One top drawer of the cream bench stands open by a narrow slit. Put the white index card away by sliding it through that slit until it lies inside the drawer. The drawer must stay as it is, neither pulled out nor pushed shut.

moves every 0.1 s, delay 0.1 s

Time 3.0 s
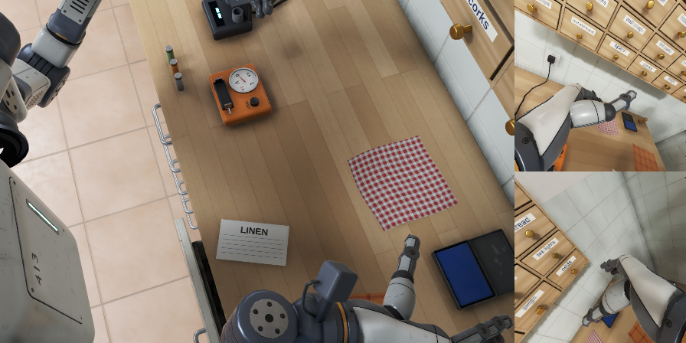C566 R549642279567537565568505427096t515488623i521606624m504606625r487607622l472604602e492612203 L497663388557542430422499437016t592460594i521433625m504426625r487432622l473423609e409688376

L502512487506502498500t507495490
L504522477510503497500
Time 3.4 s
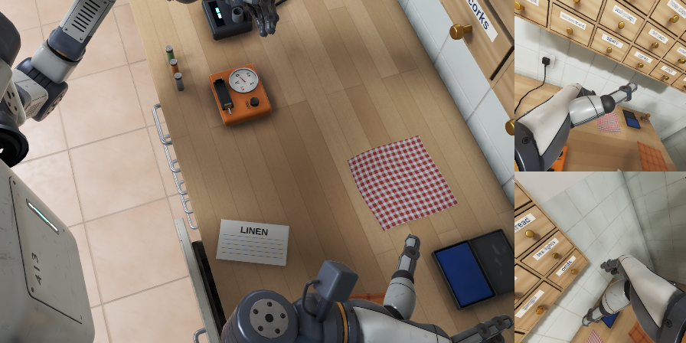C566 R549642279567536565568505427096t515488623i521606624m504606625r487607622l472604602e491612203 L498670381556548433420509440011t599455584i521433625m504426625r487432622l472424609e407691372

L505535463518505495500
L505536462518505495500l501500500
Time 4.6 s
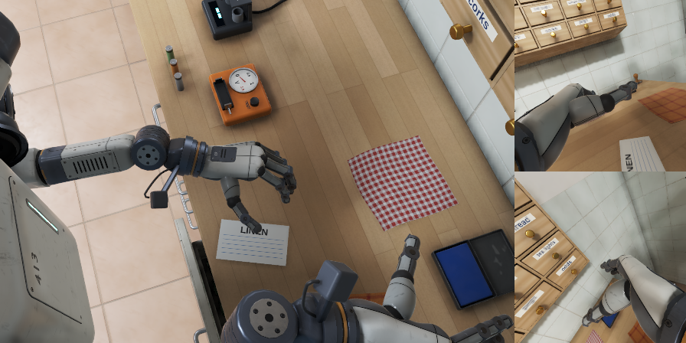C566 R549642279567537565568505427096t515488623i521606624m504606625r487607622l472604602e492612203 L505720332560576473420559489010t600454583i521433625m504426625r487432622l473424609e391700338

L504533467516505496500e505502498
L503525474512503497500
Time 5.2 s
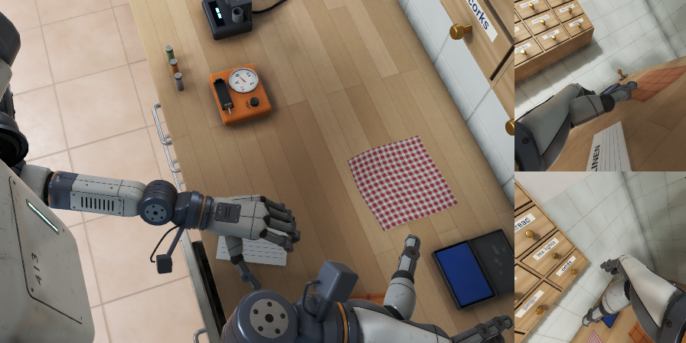C566 R549642279567537565568505427096t515488623i521606624m504606625r487607622l472604602e492612203 L507734319563576486424565508010t600454583i521433625m504426625r487432622l473424609e393701337

hold
hold
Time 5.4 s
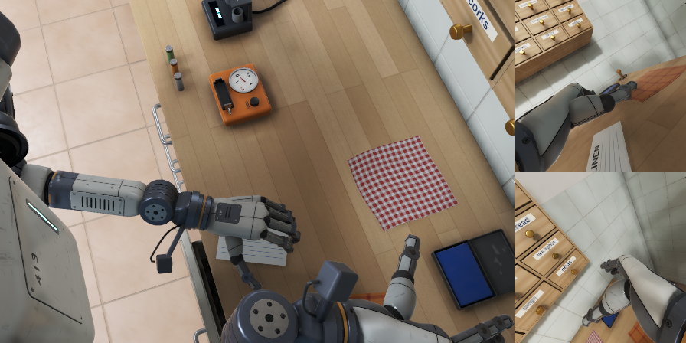C566 R549642279567536565568505427096t515488623i521606624m504606625r487607622l472604602e492612203 L507734319563576486424564509010t600454583i521433625m504426625r487432622l473424609e394701337

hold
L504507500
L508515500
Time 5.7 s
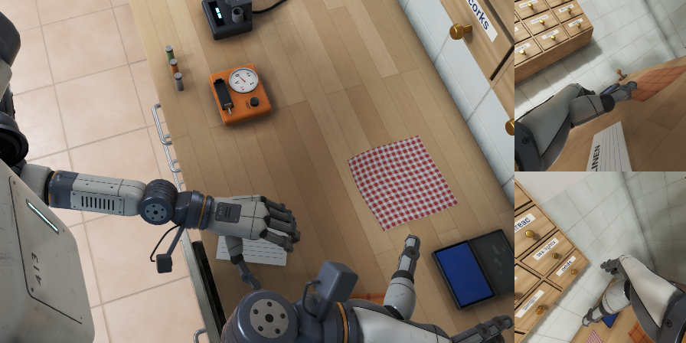C566 R549642279567537565568505427096t515488623i521606624m504606625r487607622l472604602e492612203 L507734319563576486424564509010t600454583i521433625m504426625r487432622l473424609e394701337

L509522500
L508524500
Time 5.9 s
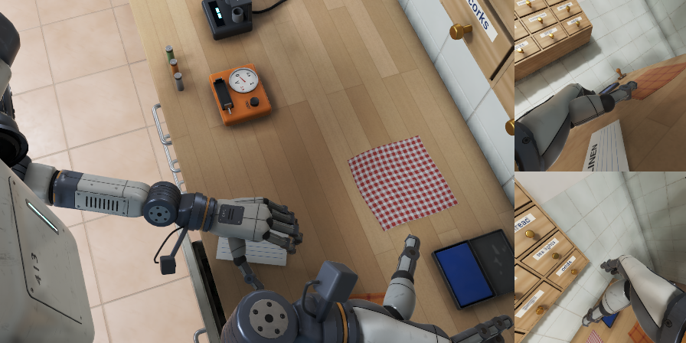C566 R549642279567536565568505427096t515488623i521606624m504606625r487607622l472604602e492612203 L509737319563576486424564509010t600454583i521433625m504426625r487432622l473424609e396702339

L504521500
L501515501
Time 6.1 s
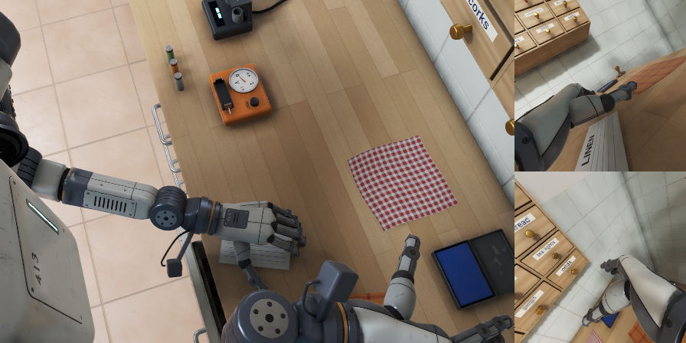C566 R549642279567537565568505427096t515488623i521606624m504606625r487607622l472604602e492612203 L510742319563576486424564509010t600454583i521433625m504426625r487432622l473424609e400702342

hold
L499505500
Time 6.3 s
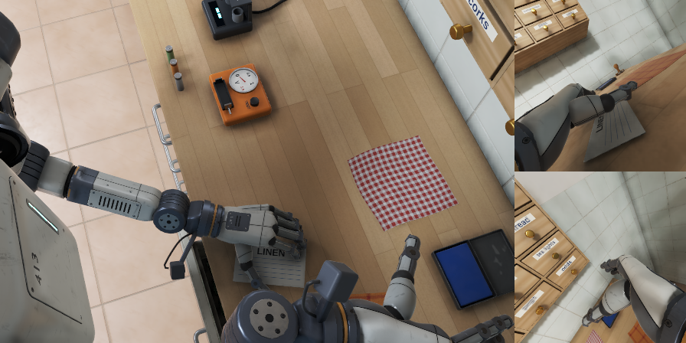C566 R549642279567536565568505427096t515488623i521606624m504606625r487607622l472604602e492612203 L511745319564576486424565508011t600454583i521432625m504426625r487432622l473424609e401702344

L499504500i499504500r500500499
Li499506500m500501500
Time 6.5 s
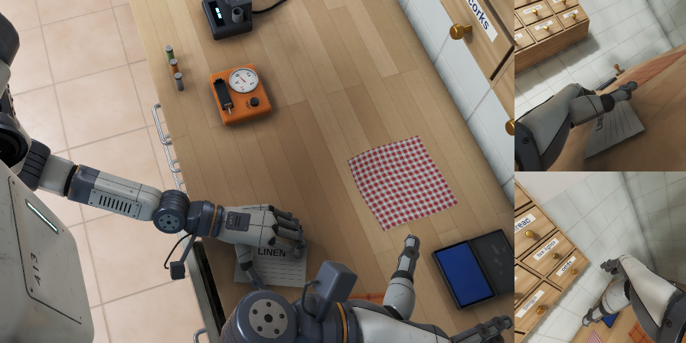C566 R549642279567536565568505427096t515488623i521606624m504606625r487607622l472604602e492612203 L511745319564576486425565508011t600454583i521431625m504426625r487432622l473424609e402702344

L500502500i499508500m500502500r500500499
L501495499i499509499m500501500
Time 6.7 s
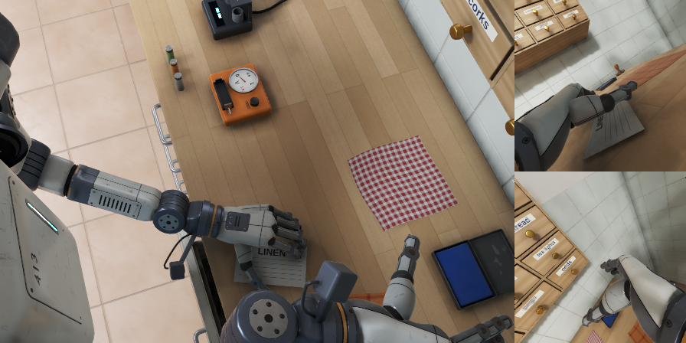C566 R549642279567536565568505427096t515488623i521606624m504606625r487607622l472604602e492612203 L511745319564575486425565508011t600454583i521431626m504426625r487432621l473424609e401702344

L503488497i499510498
L512488487500499501500i500506498m500499500r500500501
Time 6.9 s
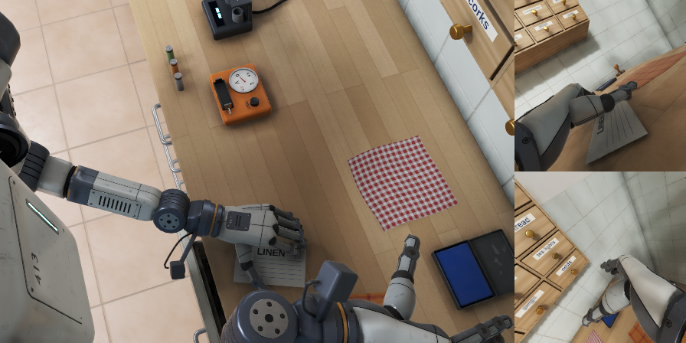C566 R549642279567537565568505427096t515488623i521606624m504606625r487607622l472604602e492612203 L511744319563576486424565509007t600454583i520437626m504427625r487432621l473424609e401702343

L521492478500498501500i501497500
L520503477501498501500i501493501
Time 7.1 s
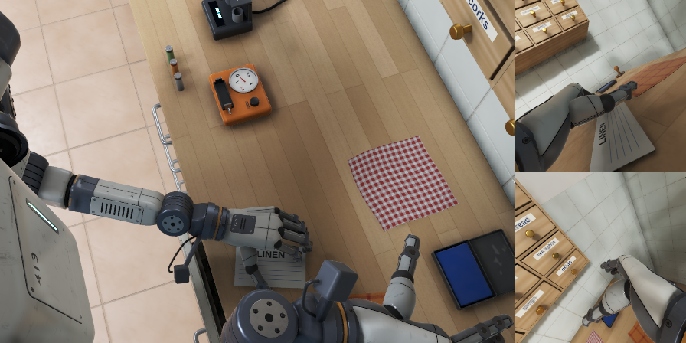C566 R549642280567537565568505427096t515488623i521606624m504606625r487607622l472604602e492612203 L514741315563577486424564508006t600454583i520441624m504427625r487432622l473424609e401703338

L514511484501499501500i501493501
L507514492
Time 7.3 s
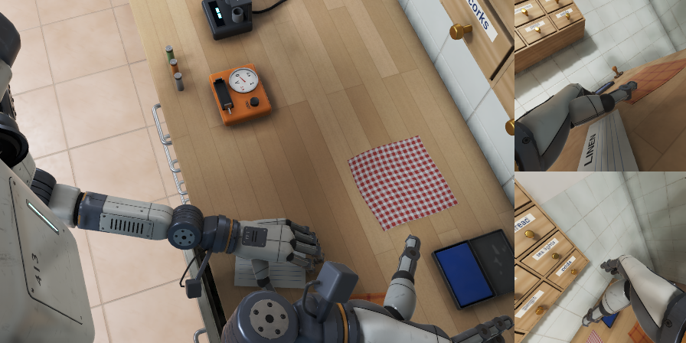C566 R549642279567536565568505427096t515488623i521606624m504606625r487607622l472604602e492612203 L518743310562577488423563507009t600454583i521435625m504426625r487432622l473424609e405704330

L502513497
L499509500
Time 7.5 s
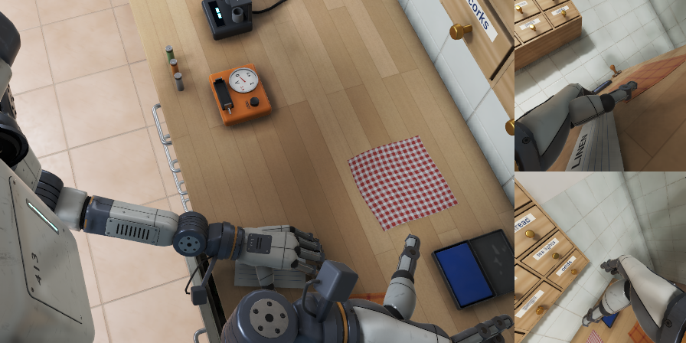C566 R549642279567537565568505427096t515488623i521606624m504606625r487607622l472604602e492612203 L520746309562577488423563507010t600454583i521433625m504426625r487432622l473424609e408705329

Li499500500r500501499
Lr500503499
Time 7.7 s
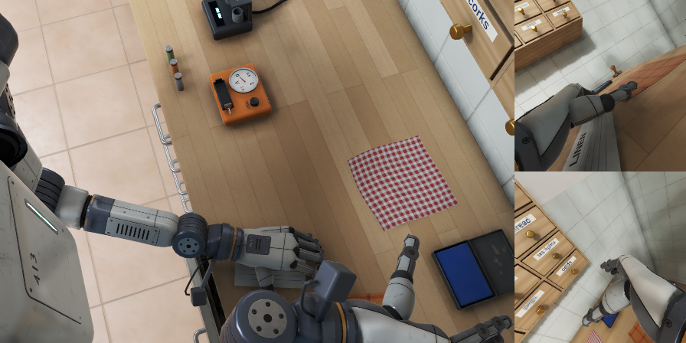C566 R549642279567536565568505427096t515488623i521606624m504606625r487607622l472604602e492612203 L519746309563576488424564507011t600454583i521432625m504426625r487430622l473424609e409705331

Li499503500r500505499
Li499504500r501506499
L499506500i500505500r501508499
